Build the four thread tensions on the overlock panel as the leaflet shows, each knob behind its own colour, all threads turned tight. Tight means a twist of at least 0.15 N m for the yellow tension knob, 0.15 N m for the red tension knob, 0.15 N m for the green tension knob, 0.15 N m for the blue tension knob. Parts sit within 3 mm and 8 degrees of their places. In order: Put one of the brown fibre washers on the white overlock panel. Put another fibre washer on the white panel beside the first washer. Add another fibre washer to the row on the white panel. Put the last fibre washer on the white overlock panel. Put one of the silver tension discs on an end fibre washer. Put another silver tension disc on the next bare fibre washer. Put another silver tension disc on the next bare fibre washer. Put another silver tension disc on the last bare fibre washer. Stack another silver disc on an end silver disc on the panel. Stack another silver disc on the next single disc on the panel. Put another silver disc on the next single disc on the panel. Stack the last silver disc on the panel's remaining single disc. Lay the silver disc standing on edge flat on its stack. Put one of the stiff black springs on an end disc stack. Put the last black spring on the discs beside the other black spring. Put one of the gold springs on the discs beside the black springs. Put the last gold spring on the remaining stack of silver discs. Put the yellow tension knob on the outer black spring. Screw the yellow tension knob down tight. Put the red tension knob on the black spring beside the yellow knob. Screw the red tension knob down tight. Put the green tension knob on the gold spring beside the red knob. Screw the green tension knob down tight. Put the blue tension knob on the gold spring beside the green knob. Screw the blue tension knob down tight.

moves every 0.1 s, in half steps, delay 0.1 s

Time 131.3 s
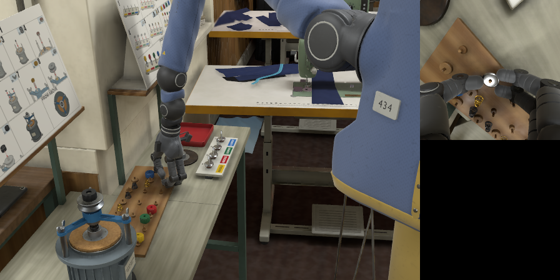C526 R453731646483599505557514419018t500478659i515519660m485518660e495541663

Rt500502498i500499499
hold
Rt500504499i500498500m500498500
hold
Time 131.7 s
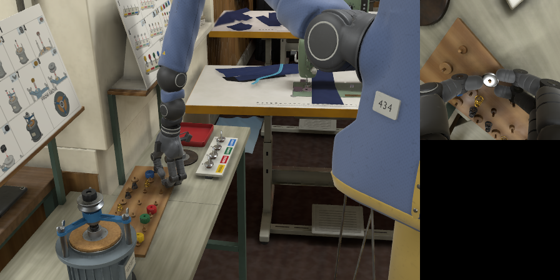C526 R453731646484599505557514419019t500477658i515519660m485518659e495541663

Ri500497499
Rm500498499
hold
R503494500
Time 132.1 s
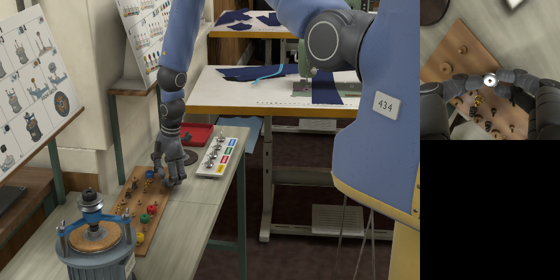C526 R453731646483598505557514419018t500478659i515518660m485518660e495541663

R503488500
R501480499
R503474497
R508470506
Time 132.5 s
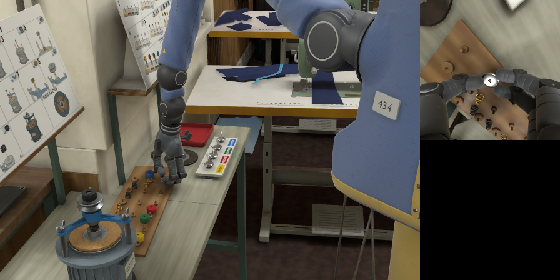C526 R453729646483598505557514419018t500478659i515518660m485518660e496539662

R518466521
R535466541500502500500
R553472560
R564476574500502500500
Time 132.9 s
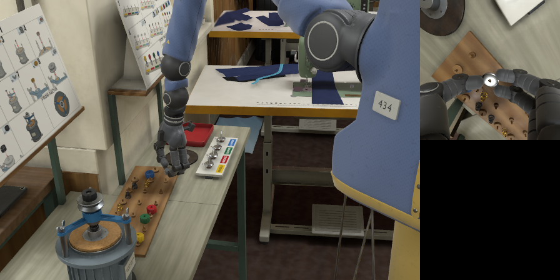C526 R457723651484599505557514419018t500478659i515518660m485518660e500531661

R567476580500504500500
R568476582500504500500
R567476580500504500500e530484507
R570476580500504500500e528488509
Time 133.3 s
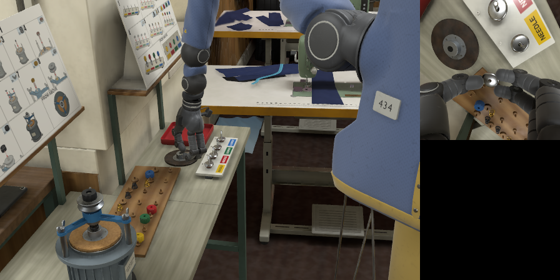C526 R471718668484598506555514418018t500478659i515518660m485518660e506524660

R571476582500504500500
R565476579500504500500
R560478573500504500500
R554488562
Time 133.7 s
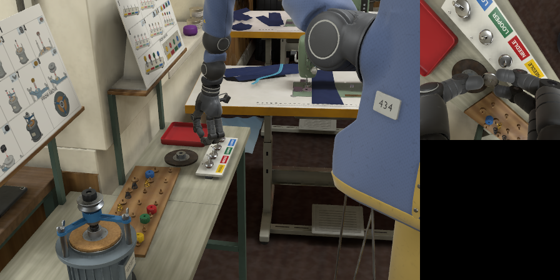C526 R486714686484598506552514416018t500478659i515518660m485518660e513519661

R540506547
R525520529501502501500
R513524513
R504518501t500504497i500499500m500499500
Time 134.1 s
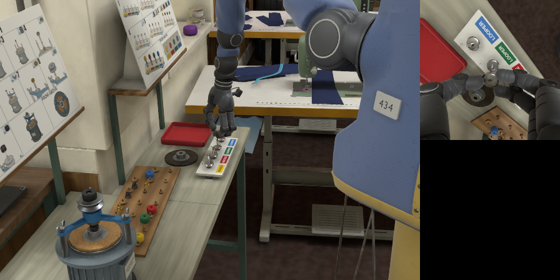C526 R496715697484598506551514415018t500478659i515518660m485518660e515522664

R501506499501500499500
hold
hold
hold
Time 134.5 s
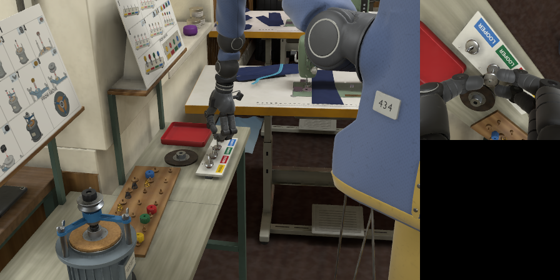C526 R496718698484598507551514415018t500478658i515519660m485518660e514524665

R501504499
R500508497
R500508497
R501506499
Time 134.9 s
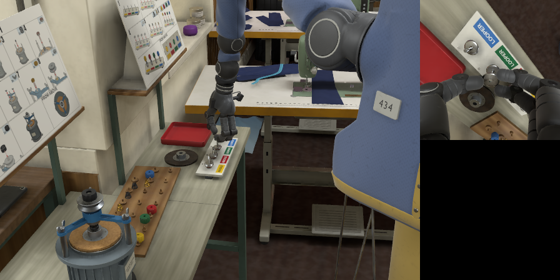C526 R496719697484598507551514415018t500478658i515519660m485518660e513526665

R501506499
R500506497
R500506497
R501510499
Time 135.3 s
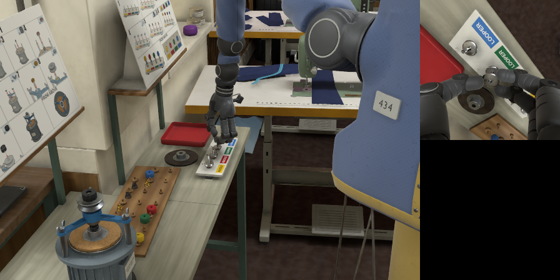C526 R496720697484598507551514415018t500478658i515519660m485518660e512527666

R501518499
R500524497
R499522499t500501500i500497499m500498499
R500518497
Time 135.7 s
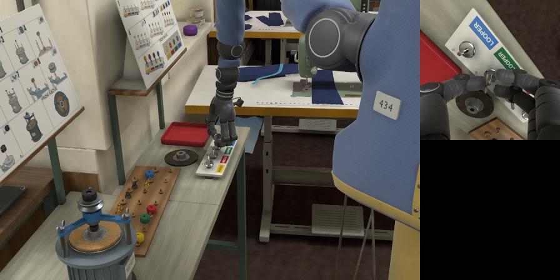C526 R496724697484598507551514415014t500481656i515518660m485517660e511531667

R501510496t500501501m500498500
R503504497
Rt500499500i500502500m500501500
Rt500496501i500506501m500506501
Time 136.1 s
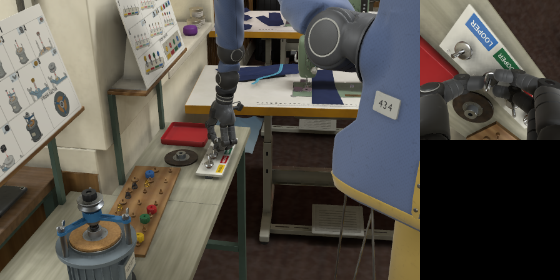C526 R496728697484598507551514415012t500481658i515515659m485515659e510534668

Rt500494501i500509501m500509501
Rt500494501i500509502m500509501
Ri500508502m500508501
Ri500503501m500503500
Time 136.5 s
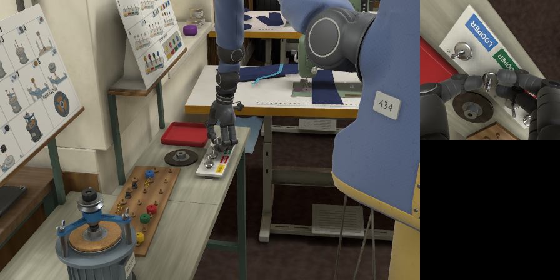C526 R496728697484598507551514415024t500476659i515522659m485522660e510534668

hold
Ri500499500m500499500
hold
Rt500501500
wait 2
R500484497
R500468497
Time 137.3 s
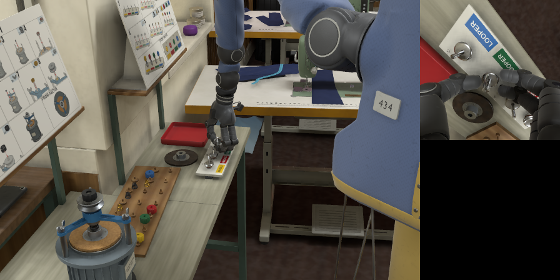C526 R496728697484598507551514415028t500474659i515524660m485525660e510534668

R501452499
R499444493
R488454473499500499500m500499500
R475470449
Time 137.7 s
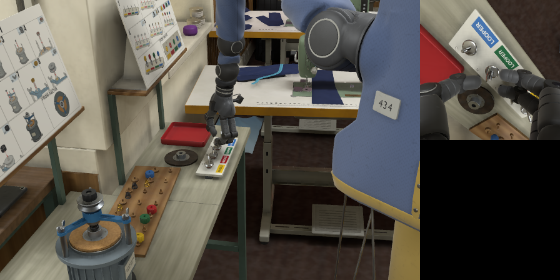C526 R496719697484598507551514415028t500474659i515524660m485525660e513525665

R460486424496498499500e497490491
R455498407494498497500
R450504400494498497500
R450504400494498497500
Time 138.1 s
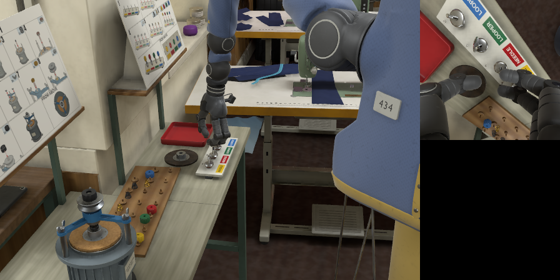C526 R486715679485599504552511415027t500474659i515524660m485524660e511520661

R450502400492498497500
R450502400492498497500
R453504400493496496500
R452504402493496496500
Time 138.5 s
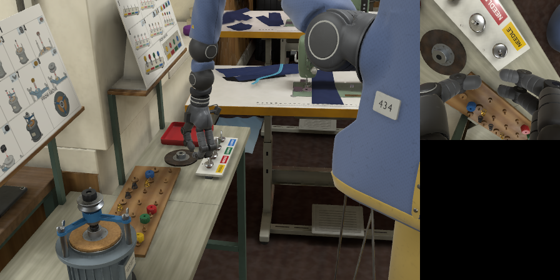C526 R476716660487599499553506416027t500474659i515524660m485524660e508521660

R450502403492498497500
R450502400490498496500
R450502400490496496500
R452502402492496497500
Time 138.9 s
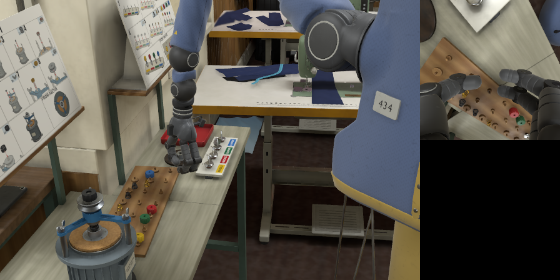C526 R465718638491599493555499417027t500474659i515524660m485524660e503526660

R452504402492496497500
R453502403492496494500
R452502402492498494500
R452504402492498497500
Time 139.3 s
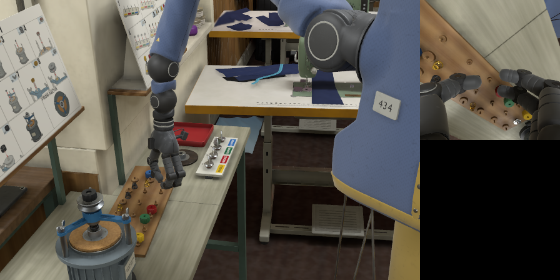C526 R452719613495599486558491419027t500474659i515524660m485524660e495537661

R453504403492496497500
R452502402493496496500
R453502403494498497500
R453502403494498497500
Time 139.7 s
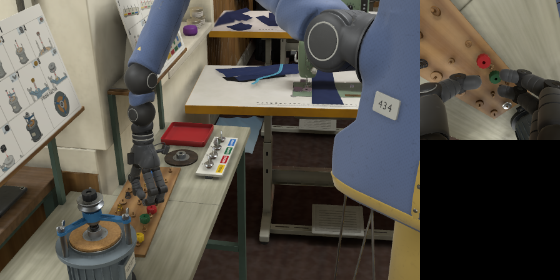C526 R441720591499598480559485421027t500474659i515524660m485524660e487553662

R456502406494498497500
R457502413496498499500
R467504426497498500500
R474504442497500500500
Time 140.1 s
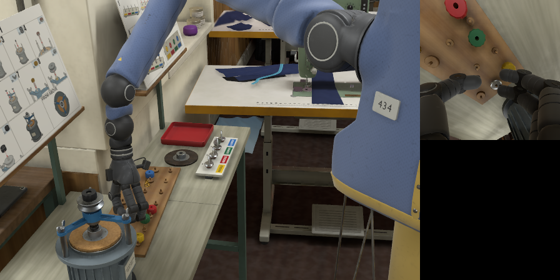C526 R432721573501597477560481422027t500474659i515524660m485524660e482568662

R484510463
R493516482
R500510492
hold
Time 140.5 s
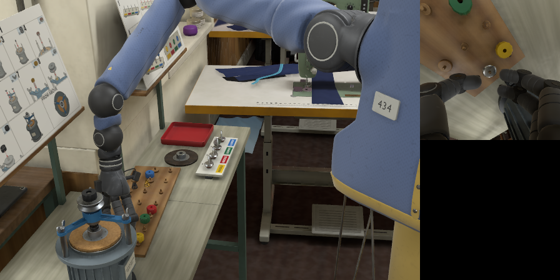C526 R427724564502597475560479423027t500474659i515524660m485524660e478581662

hold
R503498500
hold
hold
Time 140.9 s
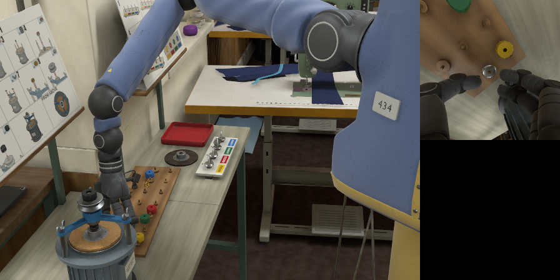C526 R427724564501597476560480422027t500474659i515524660m485524660e478581662

R506506497
R507516496
R506520497
R503518500
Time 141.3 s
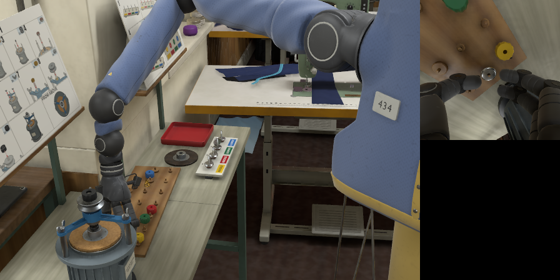C526 R428727564501597475560480423027t500474659i515524660m485524660e478583661

R503516500
R503512500
R503506500
R501502499
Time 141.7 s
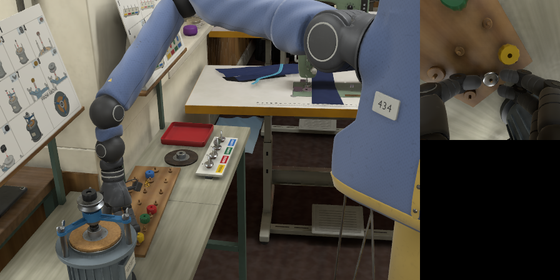C526 R428731564501597476560480422027t500474659i515524660m485524660e477587661

hold
hold
Rt500504500i500496500m500496500
Ri500495500m500495500
Rt500504500i500495500m500495500
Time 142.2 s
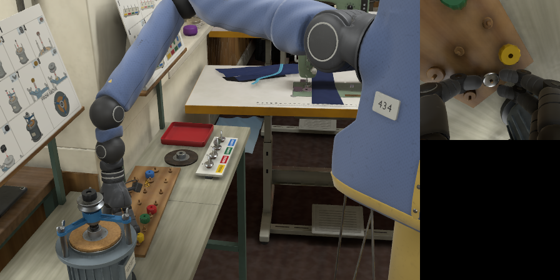C526 R428731564501597476560480422024t500476658i515523660m485522660e477587661

Rt500498500i500499500m500495500
Rt500499500i500499499m500499500
Rt500501499i500498499m500499499
Rt500503499
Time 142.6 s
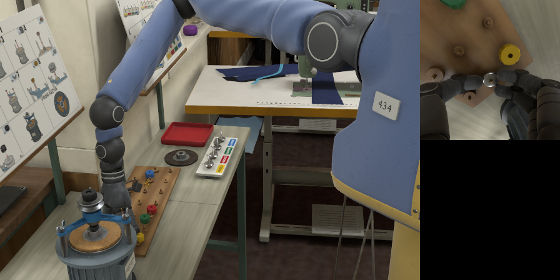C526 R428731564501597476560480422021t500476659i515521660m485519660e477587661

Rt500504499i500497499m500498499
hold
hold
hold
